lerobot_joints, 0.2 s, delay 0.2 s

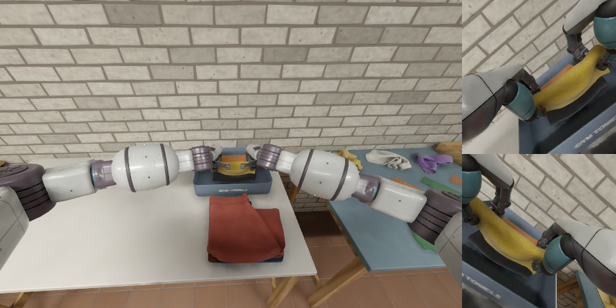R joints 78 42 -76 104 21 -60 64, 801 -102 949, 28 1 -96, 95 15 28, 23, tips 21 35 153, 30 78 155, 6 79 154. L joints 89 40 -90 104 21 -61 75, 797 71 949, 28 0 -96, -95 13 -28, 26, tips 21 -35 153, 29 -81 154, 6 -81 154. Torso joints 517. Base. Head 0 38. Camera 175 0 1503, 79 0 -62, 0 -100 0
{"right_j1.pos": 78.4, "right_j2.pos": 41.9, "right_j3.pos": -76.0, "right_j4.pos": 103.8, "right_j5.pos": 20.7, "right_j6.pos": -60.2, "right_j7.pos": 63.5, "right_grip.pos": 20, "right_thumb_x.pos": 21.3, "right_thumb_y.pos": 34.6, "right_thumb_z.pos": 153.5, "right_index_x.pos": 29.8, "right_index_y.pos": 77.8, "right_index_z.pos": 154.5, "right_middle_x.pos": 6.3, "right_middle_y.pos": 79.0, "right_middle_z.pos": 154.4, "left_j1.pos": 88.9, "left_j2.pos": 39.7, "left_j3.pos": -90.1, "left_j4.pos": 103.7, "left_j5.pos": 20.8, "left_j6.pos": -60.6, "left_j7.pos": 75.1, "left_grip.pos": 22, "left_thumb_x.pos": 21.5, "left_thumb_y.pos": -34.6, "left_thumb_z.pos": 153.1, "left_index_x.pos": 29.5, "left_index_y.pos": -81.4, "left_index_z.pos": 154.3, "left_middle_x.pos": 6.1, "left_middle_y.pos": -80.8, "left_middle_z.pos": 154.4, "t1.pos": 517.4, "forward.pos": 0.0, "left.pos": 0.0, "turn_left.pos": 0.0, "pan.pos": -0.1, "tilt.pos": 38.0}

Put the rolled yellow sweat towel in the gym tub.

{"right_j1.pos": 78.6, "right_j2.pos": 39.8, "right_j3.pos": -76.6, "right_j4.pos": 98.3, "right_j5.pos": 24.7, "right_j6.pos": -58.0, "right_j7.pos": 60.6, "right_grip.pos": 18, "right_thumb_x.pos": 21.4, "right_thumb_y.pos": 36.1, "right_thumb_z.pos": 153.2, "right_index_x.pos": 29.8, "right_index_y.pos": 76.9, "right_index_z.pos": 154.2, "right_middle_x.pos": 6.3, "right_middle_y.pos": 77.7, "right_middle_z.pos": 154.1, "left_j1.pos": 89.2, "left_j2.pos": 37.6, "left_j3.pos": -91.5, "left_j4.pos": 98.2, "left_j5.pos": 25.0, "left_j6.pos": -57.8, "left_j7.pos": 73.1, "left_grip.pos": 21, "left_thumb_x.pos": 21.2, "left_thumb_y.pos": -35.0, "left_thumb_z.pos": 153.1, "left_index_x.pos": 29.4, "left_index_y.pos": -80.7, "left_index_z.pos": 154.2, "left_middle_x.pos": 6.1, "left_middle_y.pos": -80.8, "left_middle_z.pos": 154.4, "t1.pos": 516.9, "forward.pos": 0.0, "left.pos": 0.2, "turn_left.pos": 0.0, "pan.pos": -0.1, "tilt.pos": 38.0}
